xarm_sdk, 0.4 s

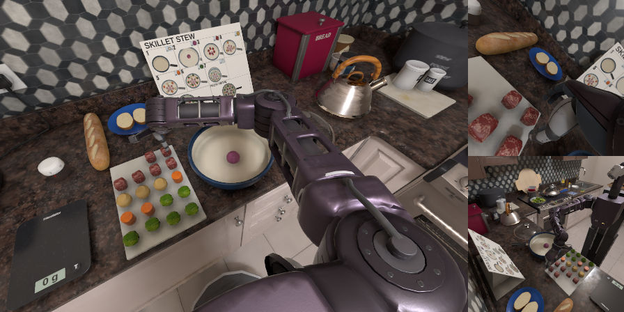R 601 -41 80, 0 0 -100, 100 7 0, 58, tips 13 4 105, 20 74 105, 5 75 105, -9 34 55, -18 33 50. Base. Camera 117 -39 540, 54 -31 -79, -50 -87 0
arm.set_servo_cartesian([600.5, -41.4, 80.2, 180.0, 0.1, 94.1])
arm.set_gripper_position(614)
arm.move_thumb(13.0, 3.8, 104.7)
arm.move_index(20.1, 74.4, 105.2)
arm.move_middle(5.2, 74.9, 105.5)
arm.move_ring(-8.6, 33.8, 55.1)
arm.move_little(-18.1, 32.9, 50.3)
base.move(0.0, 0.0, 0.0)

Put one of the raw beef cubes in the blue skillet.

arm.set_servo_cartesian([600.9, -39.5, 45.6, 180.0, 0.1, 94.2])
arm.set_gripper_position(492)
arm.move_thumb(13.1, 9.5, 104.7)
arm.move_index(20.1, 68.4, 105.2)
arm.move_middle(5.2, 68.1, 105.5)
arm.move_ring(-8.6, 33.7, 54.6)
arm.move_little(-17.4, 33.0, 49.5)
